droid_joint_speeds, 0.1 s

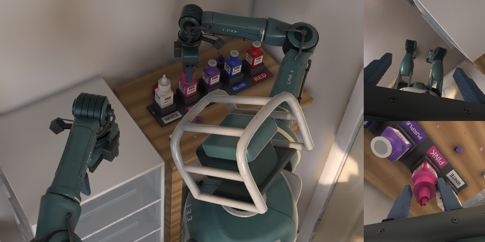R joints -6 107 12 104 -73 92 -12, 371 -458 119, 0 -1 -100, -49 87 -1, 46. L joints 137 24 -97 98 -46 97 -106, 348 58 274, 0 0 -100, 0 -100 0, 110. Torso joints 266. Base. Camera -120 653 1336, 27 -59 -77, -89 -45 3

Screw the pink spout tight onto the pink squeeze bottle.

[0.01, -0.13, 0.10, 0.06, -0.13, 0.08, -2.00, 0.58, 0.00, 0.00, 0.00, 0.00, 0.00, 0.00, 0.00, 0.00, 0.000, 0.000, 0.000, 0.00]
